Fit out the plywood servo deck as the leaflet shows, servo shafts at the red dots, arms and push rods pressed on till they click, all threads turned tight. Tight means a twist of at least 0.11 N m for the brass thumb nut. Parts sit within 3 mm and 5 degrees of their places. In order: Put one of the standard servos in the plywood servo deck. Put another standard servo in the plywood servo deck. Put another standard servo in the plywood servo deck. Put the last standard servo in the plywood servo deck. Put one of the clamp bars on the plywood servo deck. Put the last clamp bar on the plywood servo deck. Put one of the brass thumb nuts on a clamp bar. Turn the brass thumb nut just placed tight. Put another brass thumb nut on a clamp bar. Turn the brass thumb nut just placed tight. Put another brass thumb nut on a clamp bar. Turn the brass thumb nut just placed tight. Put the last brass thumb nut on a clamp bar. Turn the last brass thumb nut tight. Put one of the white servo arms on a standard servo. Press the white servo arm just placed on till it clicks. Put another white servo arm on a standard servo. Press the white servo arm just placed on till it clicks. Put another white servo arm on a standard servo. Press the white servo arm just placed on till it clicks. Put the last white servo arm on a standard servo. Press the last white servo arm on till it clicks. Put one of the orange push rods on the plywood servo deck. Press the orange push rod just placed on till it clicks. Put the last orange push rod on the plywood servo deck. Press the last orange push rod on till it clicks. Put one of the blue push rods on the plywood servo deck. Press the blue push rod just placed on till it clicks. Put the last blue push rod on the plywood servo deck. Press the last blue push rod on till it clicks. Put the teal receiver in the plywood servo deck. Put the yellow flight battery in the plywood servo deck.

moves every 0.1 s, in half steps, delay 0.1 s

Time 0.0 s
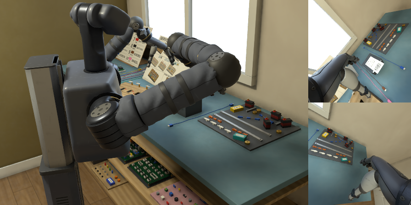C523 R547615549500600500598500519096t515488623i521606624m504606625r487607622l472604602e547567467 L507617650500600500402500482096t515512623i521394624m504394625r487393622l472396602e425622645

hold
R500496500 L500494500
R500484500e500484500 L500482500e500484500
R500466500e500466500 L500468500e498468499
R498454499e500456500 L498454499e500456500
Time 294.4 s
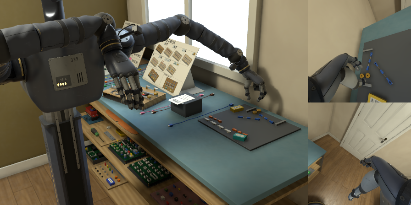C523 R483590483500600499553500415096t515488623i521606624m504606625r487607622l472604602e406542454 L618658631499600499408500540030t515476625i523431625m506431625r490460566l479461560e531568633

L531528519503454499500
L520538510503470499500
L509542505502484501500
L503536502500494500500
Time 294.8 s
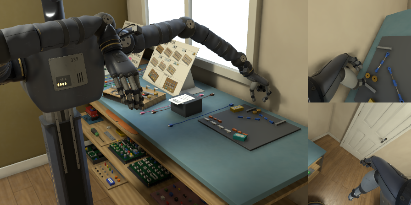C523 R483590483500600499553500415096t515488623i521606624m504606625r487607622l472604602e406542454 L625663635500600500400500506030t515476625i523431625m506431625r490460566l479461560e536571627

L500526500
hold
hold
L498500499
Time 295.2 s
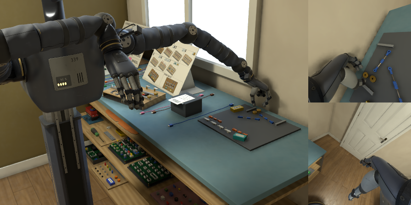C523 R483590483500600499553500415096t515488623i521606624m504606625r487607622l472604602e406542454 L625669636500600499400500503030t515476625i523431625m506431625r490460566l479461560e537576625

hold
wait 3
L498500499
hold
hold
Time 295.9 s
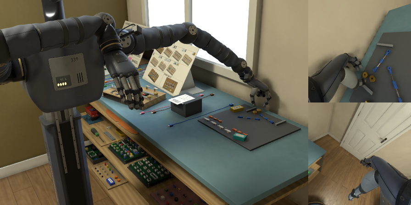C523 R483590483500600499553500415096t515488623i521606624m504606625r487607622l472604602e406542454 L625669635500600500400500503030t515476625i523431625m506431625r490460566l479461560e537576625

hold
L500504500
L498512499
L499522497
L500526500
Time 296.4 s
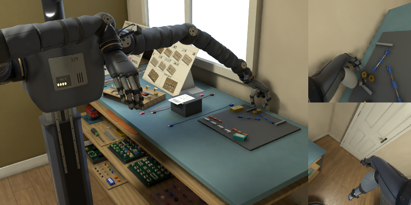C523 R483590483500600499553500415096t515488623i521606624m504606625r487607622l472604602e406542454 L625671635500600500400500503030t515476625i523431625m506431625r490460566l479461560e537576624

L500524500
L500518500503502499500
L498512499
L498508499500500500500
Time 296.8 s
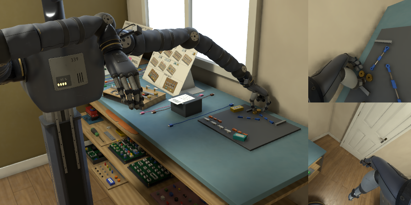C523 R483590483500600499553500415096t515488623i521606624m504606625r487607622l472604602e406542454 L625675635500600500400500504030t515476625i523431625m506431625r490460566l479461560e539581622

hold
hold
Lt500494500i500504500m500504500
Li500505500m500505500
Lt500494500i500505500m500505500
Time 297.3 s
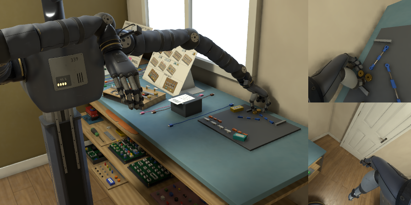C523 R483590483500600499553500415096t515488623i521606624m504606625r487607622l472604602e406542454 L625676635500600500400500504029t515476625i523431625m506431625r490460566l479461560e539581622

L500500500t500494500i500505500m500505500
Lt500495500i500505500m500505500
Lt500494500i500505500m500505500
Lt500499500i500506500m500500499
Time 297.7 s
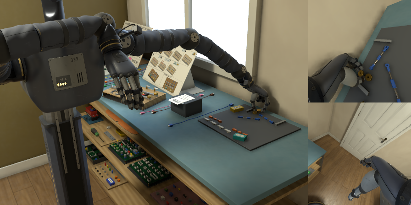C523 R483590483500600499553500415096t515488623i521606624m504606625r487607622l472604602e406542454 L625676635500600500400500504016t515469625i524438626m506437626r490460566l479461560e539581622

Lt500496499i500501500m500502499
Lt500491497i499503499m500505498r500500499l500500499
Lt501485496i499504498m500508498r500500497l500500497
Lt501487496i499505498m500507498l501500497
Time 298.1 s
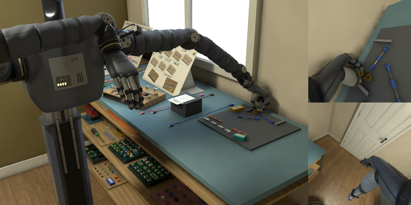C523 R483590483500600499553500415096t515488623i521606624m504606625r487607622l472604602e406542454 L625676635500600500400500504014t515469625i524440626m506438626r490460566l479461560e539581622

Lr500500497
Lm499507497r500500497l501499497
hold
Lr500500497
Lr500499497l500500498
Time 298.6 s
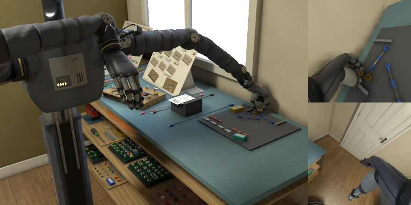C523 R483590483500600499553500415096t515488623i521606624m504606625r487607622l472604602e406542454 L625676635500600500400500504013t515468625i524440625m506438626r490460561l479460555e539581622

L500498500
L500494500i499505498r500499497l500500498
L500484500t501487496l500499498
L500474500r500499498
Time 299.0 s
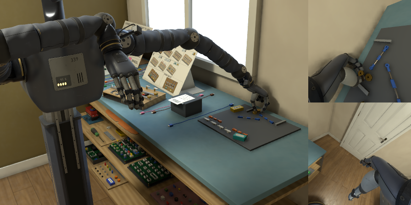C523 R483590483500600499553500415096t515488623i521606624m504606625r487607622l472604602e406542454 L625676635500600500400500504013t515468625i524440625m506438626r490459558l479460553e539581622

L500458500m500507497
L498444499i499506498r499499499l500499499
L491436495500504500500t500486496r499499499e479448531
L480438483500510500500m500508497e473442533
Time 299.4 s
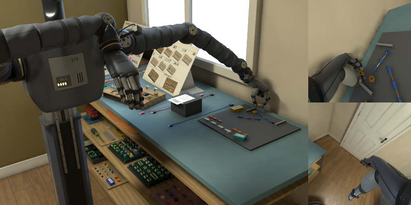C523 R483590483500600499553500415096t515488623i521606624m504606625r487607622l472604602e406542454 L625667635500600500400500504013t515467625i524440625m506438626r490458556l478459551e537574625

L463450464500520500500e469440532
L447464449500528500500t501484495i499507498e464442532
L429480431499538502500m500509496e459454536
L418492420499544502500e458468538
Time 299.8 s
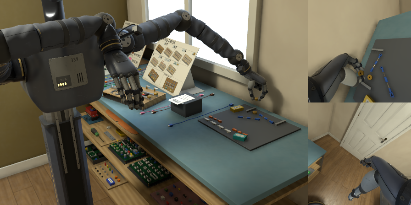C523 R483590483500600499553500415096t515488623i521606624m504606625r487607622l472604602e406543454 L618657628501600501401500517013t515467625i524441625m506438626r490457556l478458551e530562632

L410498413499548502500
L407500413499550502500
L407500413499550502500
L409500412499550502500
